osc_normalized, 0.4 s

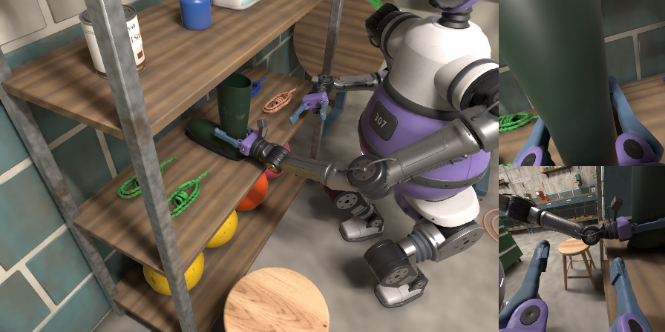R 311 -199 705, 62 78 -7, 70 -59 -40, 100. L 588 -226 704, 61 -76 21, -78 -63 -1, 73. Camera 774 748 1422, -19 -71 -67, -96 27 0

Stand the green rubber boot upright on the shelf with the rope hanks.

[0.000, 0.000, 0.000, 0.000, 0.000, 0.000, -1.00, -0.001, 0.005, -0.011, -0.004, -0.001, -0.003, -0.99]
